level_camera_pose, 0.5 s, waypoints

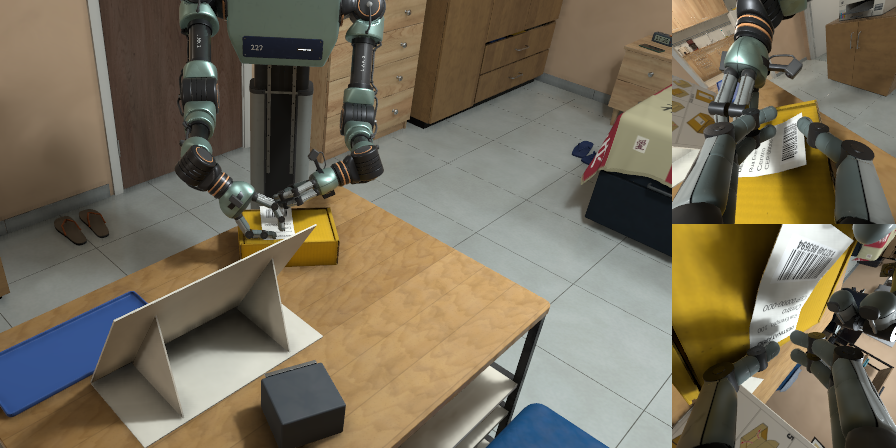R -84 863 1252, 79 60 -13, 61 -71 35, 11, tips 0 -13 144, 12 15 147, -12 15 147. L -80 831 1336, -89 32 -31, -20 34 92, 22, tips 0 23 145, 12 -15 147, -12 -16 147. Base. Camera 955, 4 56 83, 100 -7 0
R479716563579560487561429535011t500500500i500500500m500500500 L480708584411532469480534592022t500500500i500500500m500500500 B500500500

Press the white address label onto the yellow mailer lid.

R479721564579561489560428534048t500463505m500501500 L480706584410532469481534592016t500494500
